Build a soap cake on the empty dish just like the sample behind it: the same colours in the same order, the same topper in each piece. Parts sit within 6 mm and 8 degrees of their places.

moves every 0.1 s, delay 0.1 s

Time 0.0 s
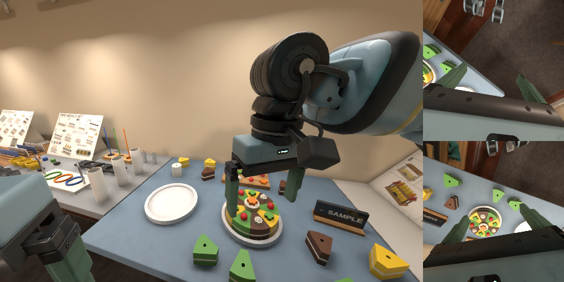C520 R523550300501600500404501473110e596517297 L453550267500600500404500473110e383515240 E484520

hold
B502501500
B507505500
B514510500
B521515500
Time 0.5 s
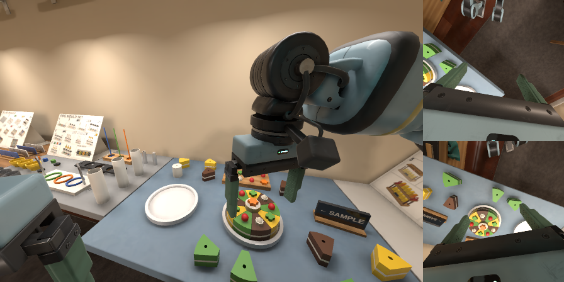C520 R523550300501600500404501473110e596517297 L453550267499600501404500473110e383515240 E484520

B527520500
B533525499
B539528499
B543531500
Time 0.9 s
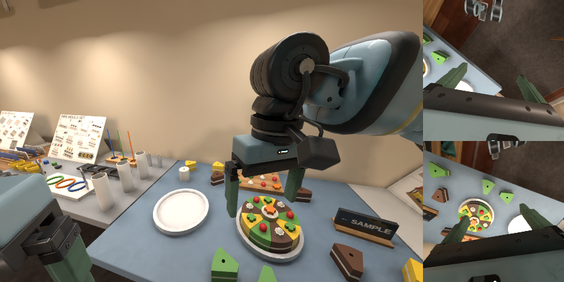C520 R523550300501600500404501473110e598517296 L453550267500600501404500473110e385515238 E484520

B546534500
B548535499
B550537499
B551537500
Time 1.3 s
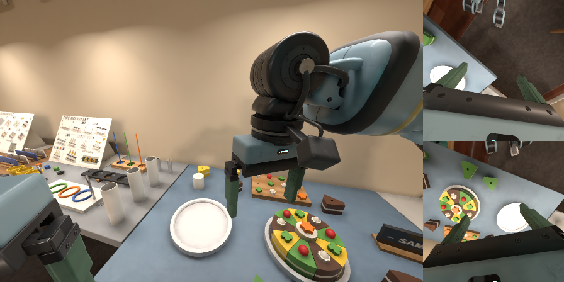C520 R523550300501600500404501473110e599517295 L453550267500600501404500473110e386515238 E484520

B552537500
B550536499
B547535499
B544533499
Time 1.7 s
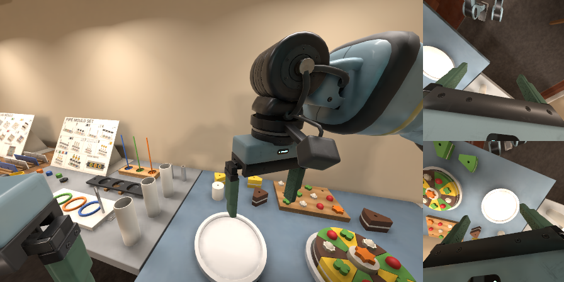C520 R523550300501600500404501473110e599517295 L453550267500600500404500473110e386514237 E484520

B541530500
B535526500
B530522500
B524517499
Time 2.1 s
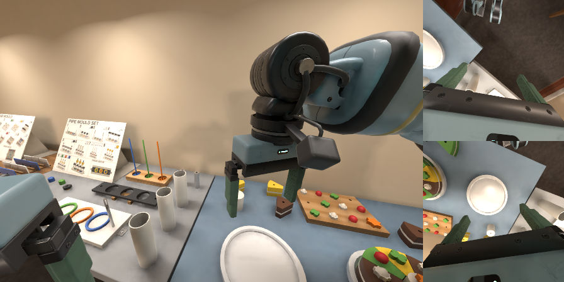C520 R523550300501600500404501473110e598517296 L453550267500600500404500473110e385514238 E484520

B518512500
B511507500
hold
hold
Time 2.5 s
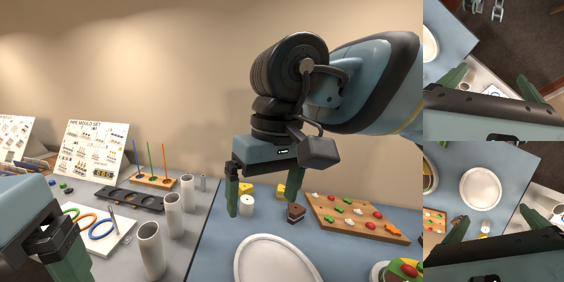C520 R523550300501600500404501473110e597517297 L453550267500600500404500473110e384514239 E484520

B500500500
E500505
E500516
E500523
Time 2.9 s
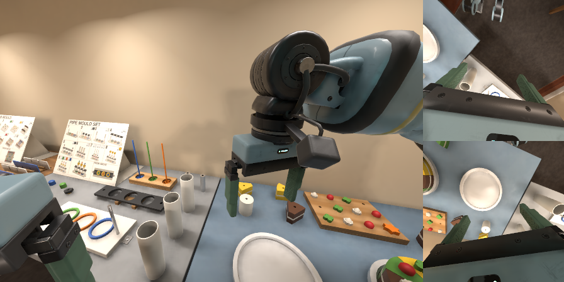C521 R523550300501600500404501473110e596517297 L453549267500600500404500473110e383514240 E484521

E500519
hold
hold
hold
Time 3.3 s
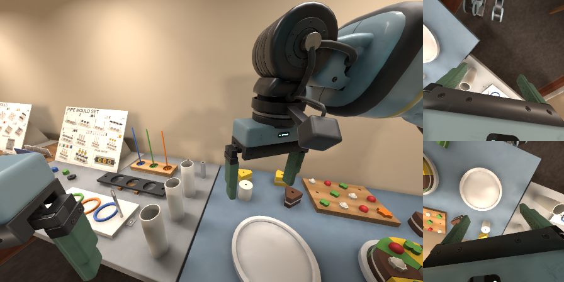C525 R523548300501600500404501473110e596515297 L453548267500600500404500473110e383513240 E484525

hold
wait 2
R503500503500505500461
R508500507500512500500
R515500514500523500500
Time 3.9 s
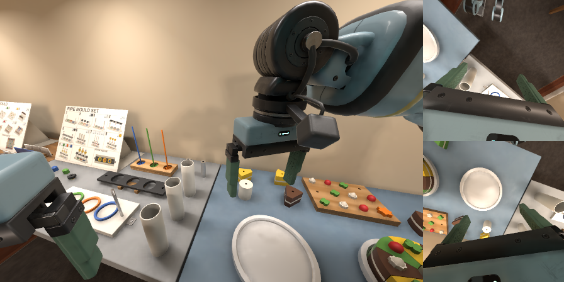C525 R524548301501600500403501478102e597515297 L453548267500600500404500473110e383513240 E484525

R521501519500533500500
R525503523500539500500e520503490
R527506524500541500500e521503489
R527514524500542500500e520508491
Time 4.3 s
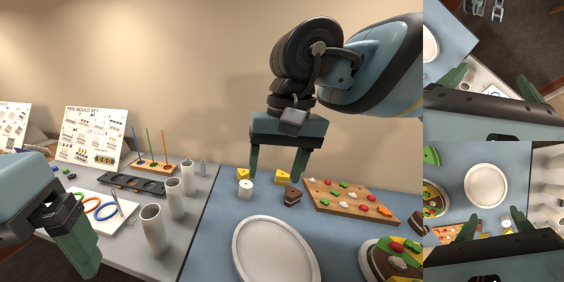C525 R533549310501600500404501527071e603516294 L453548267500600500404500473110e383513240 E484525

R527523524500541500500e521513492
R527528524500541500500e520516493
R527529524500542500500e518515493
R527530524500542500500e517515493
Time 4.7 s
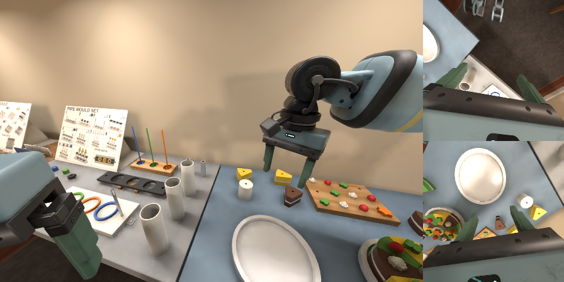C525 R545559320500600499437501578071e612521291 L453548267500600500404500473110e383513240 E484525

R527530524500541500500e516515493
R527529524501541500500e513514494
R527530524501542499500e511513495
R527530524500542499500
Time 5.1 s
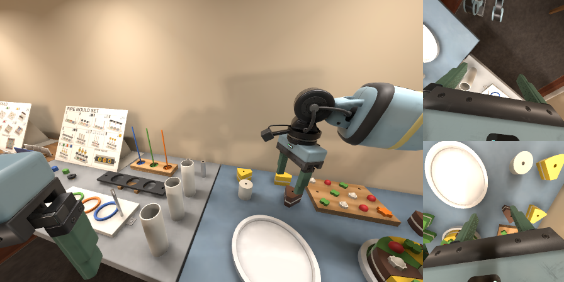C525 R556572330500600500494500600071e619528288 L453548267500600500404500473110e383513240 E484525

R526529524500541500500
R526529523501540500500
R523525521501536500500
R517517515501527500500
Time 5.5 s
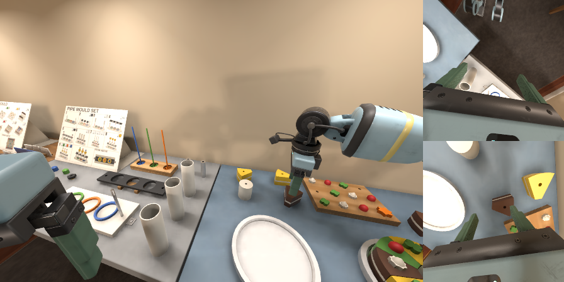C525 R567584340500600500552500585071e622533287 L453548267500600500404500473110e383513240 E484525

R511509509500517500500e501500499
R505503505500508500500
hold
hold
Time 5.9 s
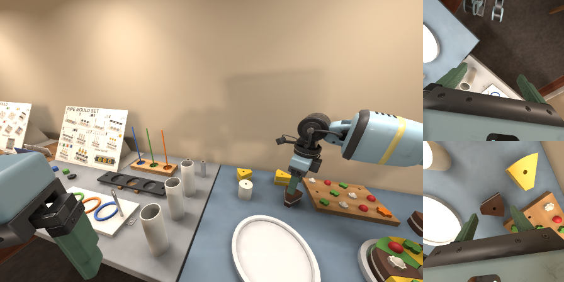C525 R571588344500600500570500571071e623535287 L453548267500600500404500473110e383513240 E484525

hold
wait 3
R499507498
R498513498
R498517498
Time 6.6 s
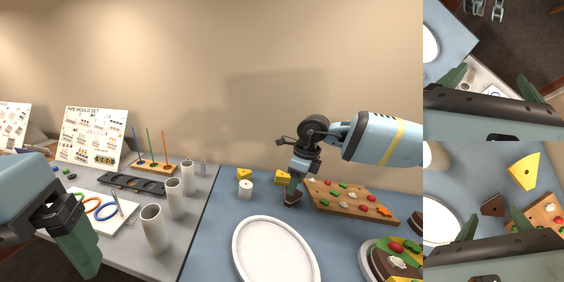C525 R571590343500600500570500572071e623535287 L453548267500600500404500473110e383513240 E484525

R499517499
R500515500
R500512500500500500482
R500507500
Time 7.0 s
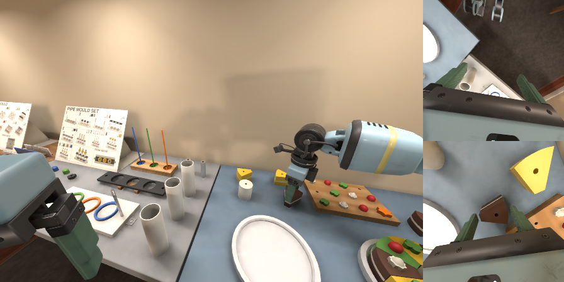C525 R571597343500600500570500572071e623538287 L453548267500600500404500473110e383513240 E484525

R500503500
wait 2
R500501500500500500493
R500501500501500500504
hold
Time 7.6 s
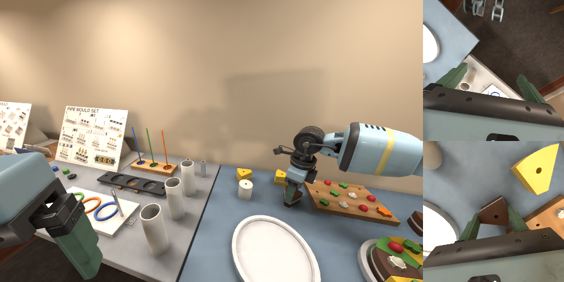C525 R571598343500600500570500572059e623538287 L453548267500600500404500473110e383513240 E484525

R500501500500500500500
hold
hold
R500492500
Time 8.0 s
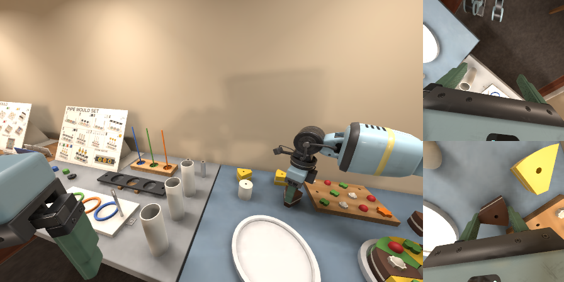C525 R571598343500600500570500572059e623538287 L453548267500600500404500473110e383513240 E484525

R499481499500499500500
R492466495500495500500
R484457488500489500500e496482499
R472458478500481500500
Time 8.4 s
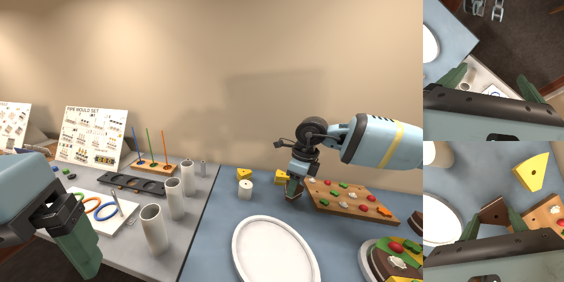C525 R568588341500600500566500575059e622536287 L453548267500600500404500473110e383513240 E484525

R462467470500474500500
R456482466500469500500
R454495464500468500500
R456506464499469500500e483492512
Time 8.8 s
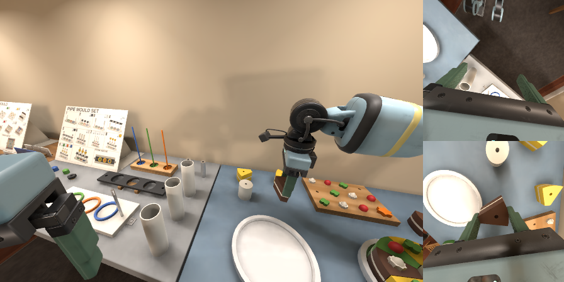C525 R552576329500600501532499595059e619529289 L453548267500600500404500473110e383513240 E484525

R460510468499472500500e482492512
R471510477499479501500
R482508486500487501500
R492504493500494501500
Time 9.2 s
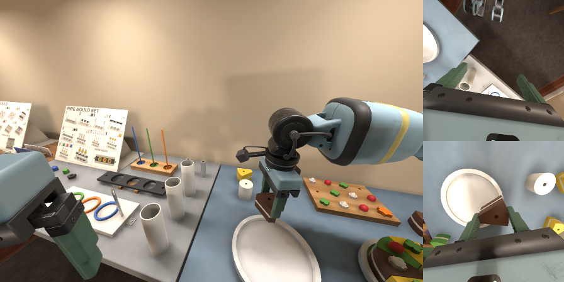C525 R538580317500600500496500600059e611526294 L453548267500600500404500473110e383513240 E484525

hold
hold
hold
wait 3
R500504500
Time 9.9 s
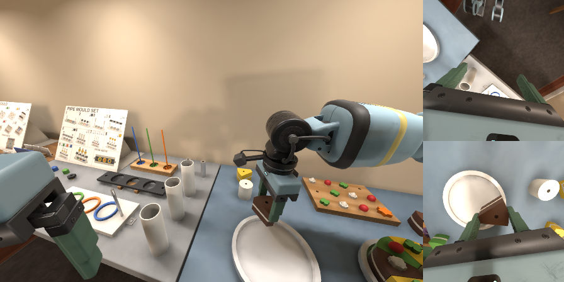C525 R536581316500600500493500600059e610527294 L453548267500600500404500473110e383513240 E484525

R501508499
R501512498
R500515498
R500517498
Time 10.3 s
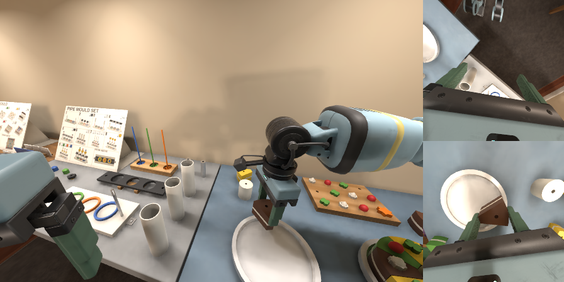C525 R537584315500600500493500600059e611528295 L453548267500600500404500473110e383513240 E484525

R500517498
R500517498
R500516499
R501511500
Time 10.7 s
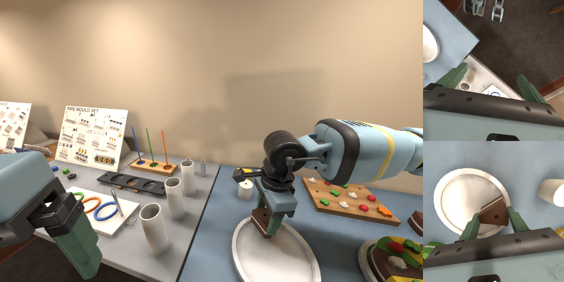C525 R537592315500600500493500600059e611531296 L453548267500600500404500473110e383513240 E484525

R500507500
R500503500e498497500
hold
hold
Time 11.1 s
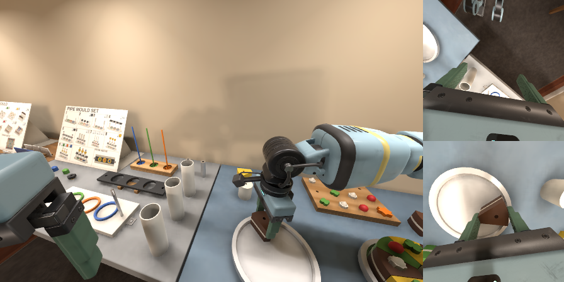C525 R537595315500600500493500600059e611532296 L453548267500600500404500473110e383513240 E484525

hold
R500500500500499500510
R500500500500499500508
hold
